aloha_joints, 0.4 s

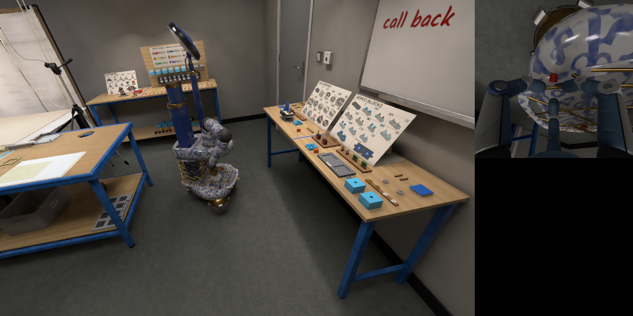R joints 48 79 -20 133 125 37 36, 129 -160 294, 6 20 -98, -73 67 10, 28, tips 0 -22 133, 19 11 133, -19 11 133. Torso joints 230. Base. Camera 665 -1417 1392, -23 82 -53, 97 21 -9
[0.839, 1.387, -0.344, 2.315, 2.188, 0.641, 0.636, 0.20, 0.000, -0.022, 0.133, 0.019, 0.011, 0.133, -0.019, 0.011, 0.133, 0.230, 0.000, 0.000, 0.000]

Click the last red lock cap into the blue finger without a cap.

[0.911, 1.404, -0.318, 2.277, 2.117, 0.624, 0.706, 0.20, 0.000, -0.022, 0.133, 0.019, 0.010, 0.133, -0.019, 0.011, 0.133, 0.230, 0.000, 0.000, 0.000]
